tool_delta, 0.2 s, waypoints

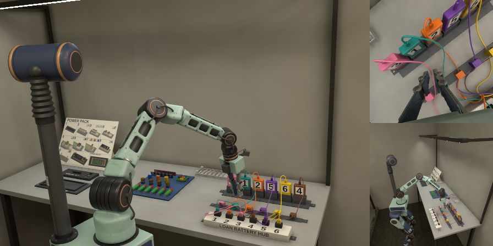R 193 736 1516, 16 98 14, 66 1 -75, 16. Base. Camera 1644, -2 26 97, 100 6 0

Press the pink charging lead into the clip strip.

R500500515500500501500
